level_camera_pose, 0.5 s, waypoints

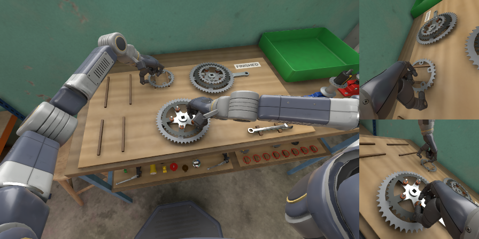R 51 509 334, -18 98 -3, -47 -6 88, 7, tips 18 30 107, 18 61 109, 6 44 68, -10 41 60, -21 40 55. L -119 510 555, 0 100 0, -73 0 -69, 29, tips 16 -16 107, 16 -77 107, 6 -44 74, -9 -40 66, -21 -39 59. Base. Camera 541, 0 83 56, 100 0 0
R513627334482598497453494588007t500500500i500500500m500500500r500500500l500500500 L470627389500600500427500431029t500500500i500500500m500500500r500500500l500500500 B500500500

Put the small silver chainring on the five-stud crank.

R513627334483598497453494588013t500498500i499506499m500500506r500499505l500499504 Lt499500500m500500499r500500499l499500500
